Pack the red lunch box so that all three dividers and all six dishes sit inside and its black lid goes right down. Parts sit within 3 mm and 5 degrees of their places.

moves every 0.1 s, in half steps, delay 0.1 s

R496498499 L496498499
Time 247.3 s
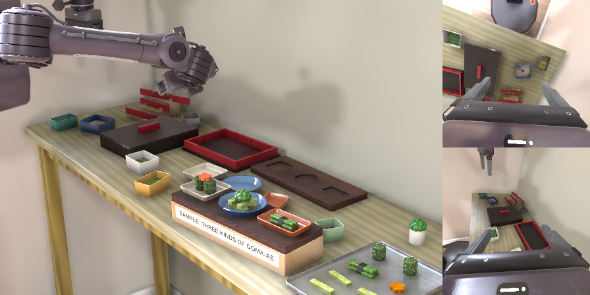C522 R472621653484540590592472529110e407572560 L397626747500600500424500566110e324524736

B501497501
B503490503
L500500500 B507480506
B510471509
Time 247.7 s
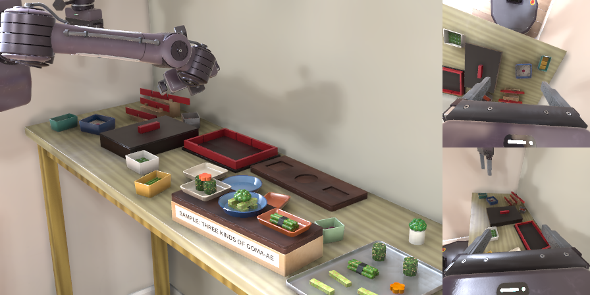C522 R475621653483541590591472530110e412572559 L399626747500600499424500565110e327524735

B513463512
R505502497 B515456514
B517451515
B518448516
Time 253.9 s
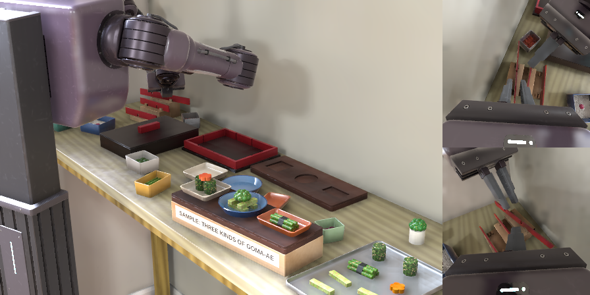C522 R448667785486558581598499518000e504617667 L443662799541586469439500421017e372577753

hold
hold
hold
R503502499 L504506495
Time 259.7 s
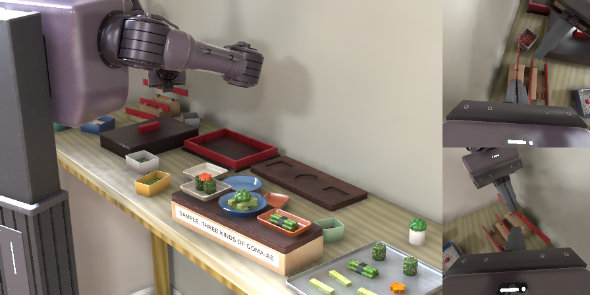C522 R449662782486558580598499518000e507616665 L445665799537586465431500428002e380582752

R501498496
R506496487
R514494475 L500498494
R526492456 L505498485
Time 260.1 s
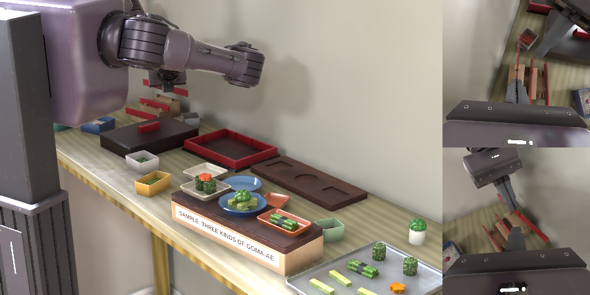C522 R450662779486558580598499518000e508615663 L445665799537586464431500428002e380582752

R538490438 L511498472
R546486424498498499500 L522498450500502500500
R551484415 L534496431
R554484412497498501500 L543496415500502500500
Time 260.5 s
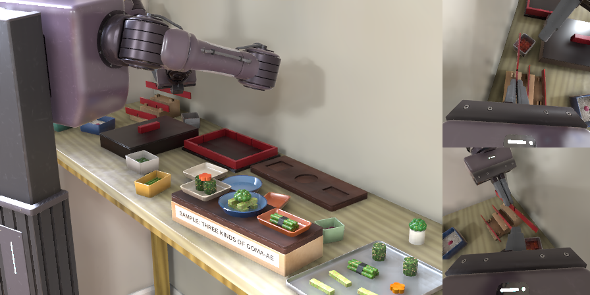C522 R460659764486558580598499518000e519613648 L450665790537586464430500429002e376578752

R555486410 L546498405500504500500
R554486412498500499500 L549498402500504500500
R554486412 L549498402500504500500
R554486414498498499500 L549498402
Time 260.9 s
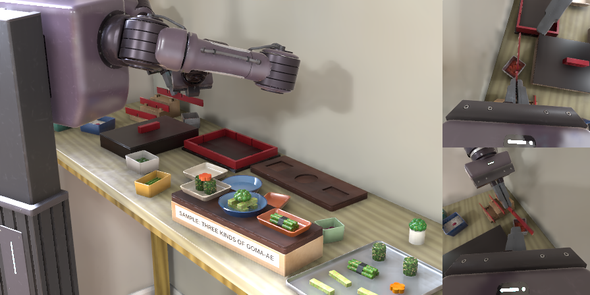C522 R471657747485559579598500519000e525610632 L460665772536586463428500430002e374577752

R554486414 L549498402498502499500
R554484412498498499500 L549498402498504499500
R553484412496500499500 L549498404
R552486414 L547498403501502498500
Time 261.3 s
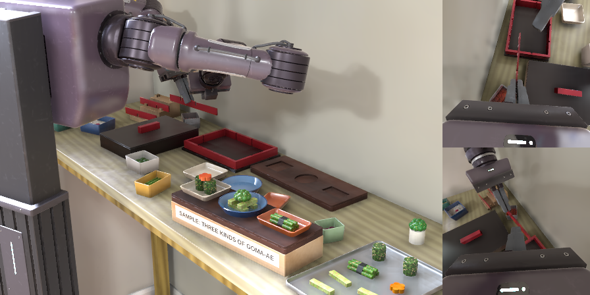C522 R485653725485561578598500519000e527601603 L473665748535586462427500432002e378577752

R551486415498498499500 L547498403501504498500
R551484415498498499500 L547498403
R554486414 L548498406500502500500
R552486414498500499500 L548500406498504499500
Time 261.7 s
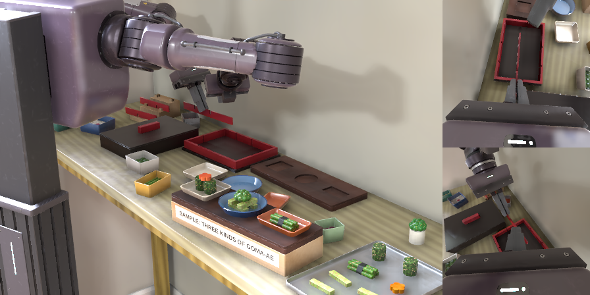C522 R497650706485562577598500520000e519590579 L484665726534586462425500434002e387579749

R552484414498498499500e443460422 L545504409
R551484415498498499500e438468429 L536516425501502498500
R551486415498500499500e437472441 L526530443501502498500
R551486415496500499500 L515540465
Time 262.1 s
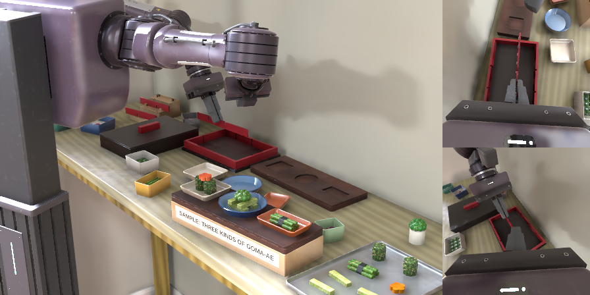C522 R509647687484563576598500521000e504582562 L492669709533586460424500436002e397583745

R551484417 L505542485
R546486424 L499532496
R539488435498498499500 L498518499
R527492452
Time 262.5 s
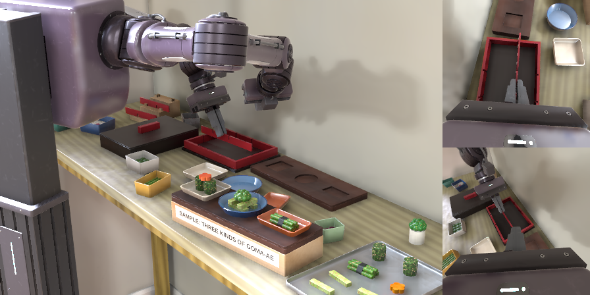C522 R518644672484564575598500521000e494577555 L494676707534585460424500436002e400587744

R515496471
R504498489e499506497
R499498497
hold
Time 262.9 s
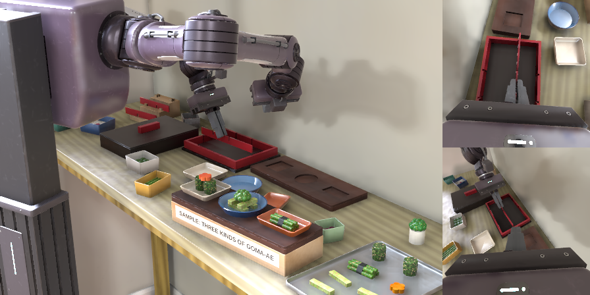C522 R522643666484564575598500522000e490575553 L494676707534585460424500436002e400587744

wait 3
R496498501 L496500501
R493498502 L495500503
hold
hold
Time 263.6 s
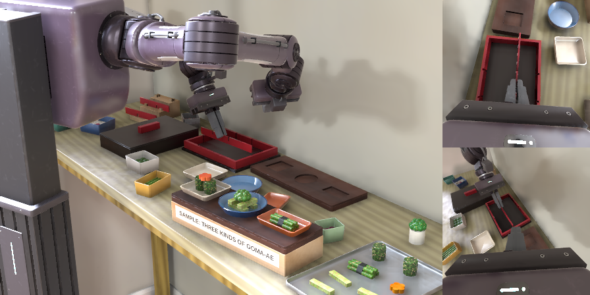C522 R521643667484564575598500522000e490575553 L493677708534585460424500436002e400587744

hold
L498500499
L500502500
L501504498
L499506497
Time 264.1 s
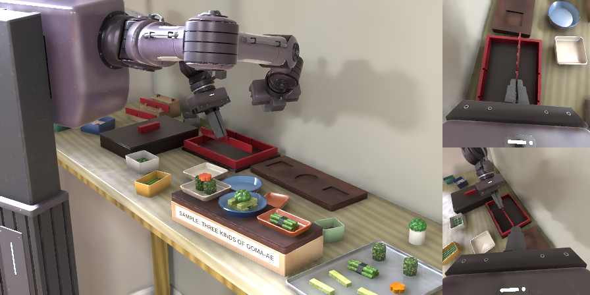C522 R521643667484564575598500522000e490575553 L494677708534585460424500436002e400588744

L498506499
L497506501
L496506501
L496504499
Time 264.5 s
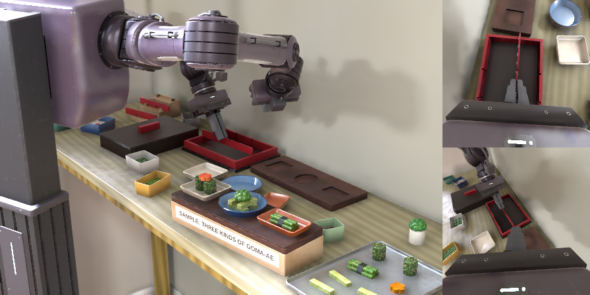C522 R521643667484564575598500522000e490575553 L494679708534585460424500436002e400589743

hold
hold
hold
L496504499
L496510499
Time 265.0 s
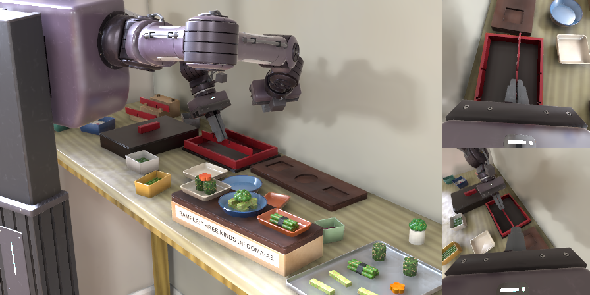C522 R521643667484564575598500522000e490575553 L494679708534585460423500436002e401589743

L496514499
L496516501
L496512499
L496506499
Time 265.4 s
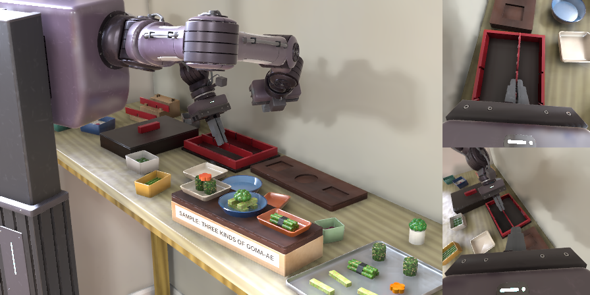C522 R521643667484564575598500522000e490575553 L494683708534585460424500436002e401591743

L496502499
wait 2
L498500499500500500514
L496496499
L496490501
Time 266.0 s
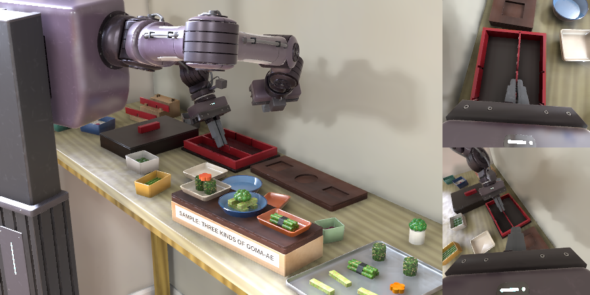C522 R521643667484564575598500522000e490575553 L494684708533586461424500436002e401591743

L494482505
L488470511
L480460519
L467454534498498499500
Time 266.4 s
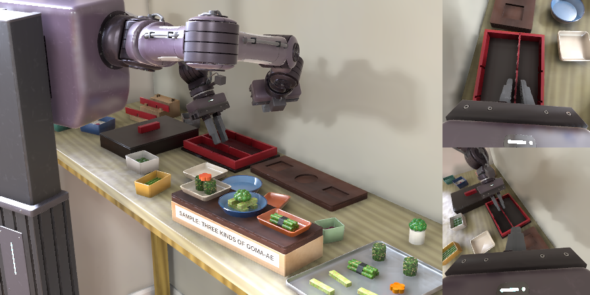C522 R521644667484564575598500522000e490575553 L492679710534586461424500435016e398587745

L456456547
L444462560499498497500
L435468568497496497500
L431476573496496499500
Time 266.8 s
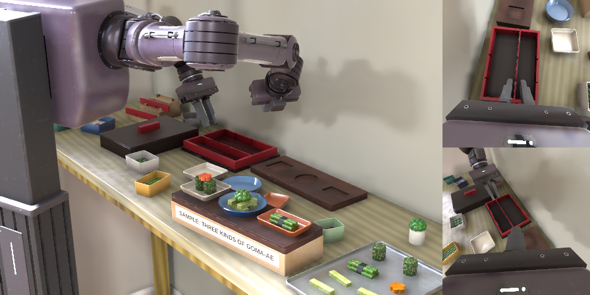C522 R521643667484564575598500522000e490575553 L482670721535585460425500434016e383582751

L431480575496496499500
L431486575497496497500
L430492577499496497500
L429496574499496497500
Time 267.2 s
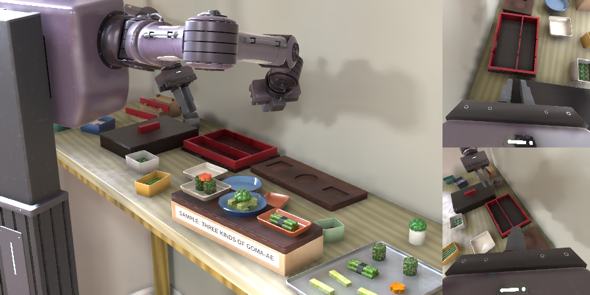C522 R521643667484564575598500522000e490575553 L467666738538583459427500431016e367580754

L428498576497496497500
L428500576497496497500
L428500576498496499500
L430498577498496499500
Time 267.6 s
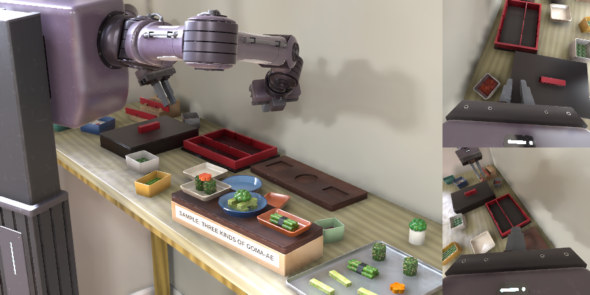C522 R521643667484564575598500522000e490575553 L452666755542581459430500429016e355579754

L430498577497496497500
L431502575497496497500
L437506568499496497500
L450514554
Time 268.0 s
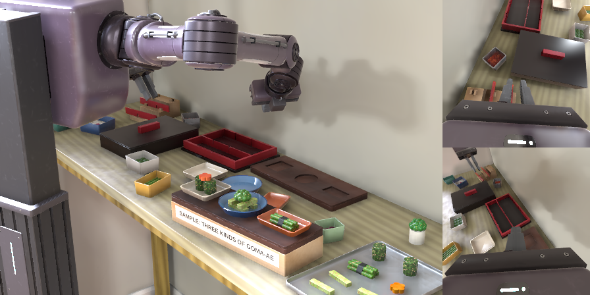C522 R521643667484564575598500522000e490575553 L437666772544580459432500427016e349579753

L463520539500498500500
L479520521500498500500
L492518506
L496510499
